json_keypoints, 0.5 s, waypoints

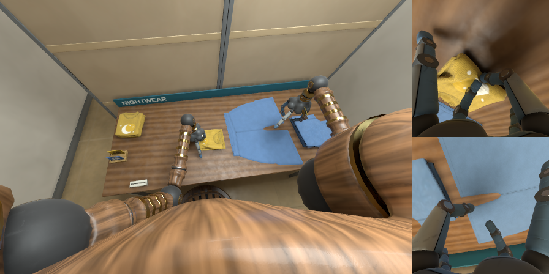R 547 -658 188, 0 0 -100, 87 49 0, 45, tips 0 -33 179, 146 0 157, 0 32 179, -146 0 158. L 548 -35 24, -1 -19 -98, 4 98 -19, 0, tips 0 12 174, 131 0 169, 0 -7 173, -137 0 165. Base. Camera 98 -15 969, 44 -7 -89, -16 -99 0
{"right": {"points": [547.6, -657.5, 308.3, 518.9, -674.0, 188.4, 575.8, -641.6, 188.2], "thumb": [0.0, -32.7, 179.1], "index": [146.1, 0.0, 157.2], "middle": [-0.1, 32.4, 178.7], "ring": [-145.5, 0.0, 157.8]}, "left": {"points": [549.8, -12.2, 141.8, 548.8, -25.4, 22.1, 547.9, -45.1, 26.0], "thumb": [0.0, 12.3, 174.1], "index": [131.3, 0.0, 169.5], "middle": [0.5, -7.5, 172.6], "ring": [-136.8, 0.0, 164.7]}, "base": [0.0, 0.0, 0.000]}

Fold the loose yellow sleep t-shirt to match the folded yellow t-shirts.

{"right": {"points": [547.6, -657.2, 308.5, 518.6, -673.9, 188.6, 576.0, -641.2, 188.4], "thumb": [0.0, -32.9, 179.2], "index": [146.3, 0.0, 157.0], "middle": [-0.1, 32.9, 178.9], "ring": [-145.5, 0.0, 158.2]}, "left": {"points": [549.2, -14.2, 142.0, 548.5, -30.5, 22.7, 547.6, -50.0, 27.0], "thumb": [0.0, -6.4, 161.0], "index": [128.9, 0.0, 170.8], "middle": [0.2, 19.2, 151.5], "ring": [-120.9, 0.0, 175.0]}, "base": [0.1, 0.1, 0.000]}
